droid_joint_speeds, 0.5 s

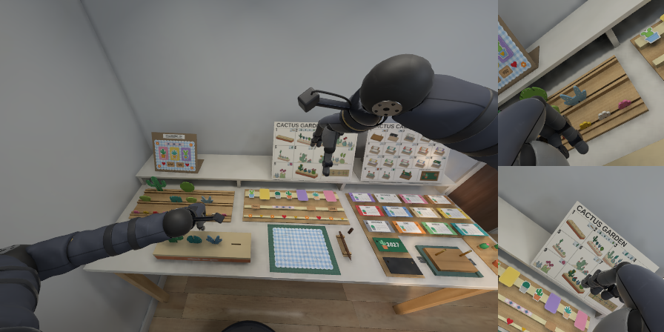R joints 100 46 -71 120 -107 98 -110, 486 -150 468, 0 0 -100, 100 0 0, 96, tips 15 -12 123, 21 106 124, 4 106 125, -13 107 122, -28 104 102. L joints 40 55 -69 126 19 -80 80, 452 208 142, 0 -1 -100, -99 -17 0, 6, tips 15 -32 124, 16 -62 126, 6 -43 74, -10 -40 66, -21 -39 59. Torso joints 809. Base. Head 5 41. Camera 134 6 729, 75 6 -66, 8 -100 0

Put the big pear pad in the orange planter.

[0.00, 0.00, 0.00, 0.00, 0.00, 0.00, 0.00, 0.00, 0.000, 0.000, 0.000, 0.000, 0.000, 0.000, 0.000, 0.000, 0.000, 0.000, 0.000, 0.000, 0.000, 0.000, 0.000, 0.20, 0.05, 0.15, -0.60, 0.43, 0.46, -0.55, 0.94, 0.000, 0.000, 0.000, 0.000, 0.000, 0.000, 0.000, 0.000, 0.000, 0.000, 0.000, 0.000, 0.000, 0.000, 0.000, 0.000, 0.000, 0.000, 0.000, 0.00, 0.00]
